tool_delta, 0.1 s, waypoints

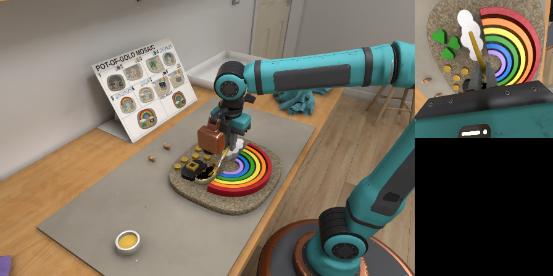R 83 545 756, 5 100 8, 83 0 -55, 10. Camera 645, 1 57 82, 100 -2 0

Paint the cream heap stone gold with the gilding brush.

R494500500500500500495
